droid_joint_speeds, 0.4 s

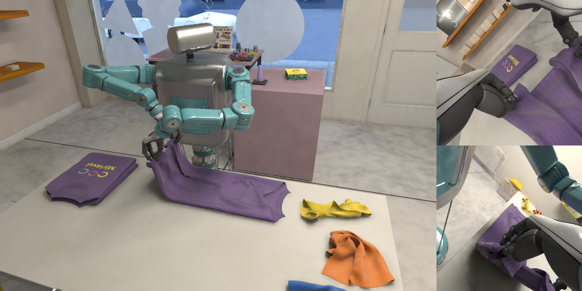R joints 114 28 -107 121 97 -38 0, 359 15 977, 0 1 -100, 0 100 1, 0, tips 14 43 123, 26 52 124, 5 57 125. L joints 86 21 -70 79 -83 72 143, 527 13 977, 0 0 -100, 0 100 0, 0, tips 11 -41 123, 21 -54 125, 3 -56 125. Torso joints 278. Base. Camera 1466 629 1618, -82 -30 -48, -32 95 -4

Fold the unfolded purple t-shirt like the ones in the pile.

[0.00, 0.01, 0.00, 0.01, 0.00, 0.00, -0.01, 1.00, 0.000, 0.000, 0.000, 0.000, 0.000, 0.000, 0.000, 0.000, 0.000, 0.00, -0.01, 0.00, -0.01, 0.00, 0.00, 0.00, 1.00, 0.000, 0.000, 0.000, 0.000, 0.000, 0.000, 0.000, 0.000, 0.000, 0.000, 0.000, 0.181, 0.000]
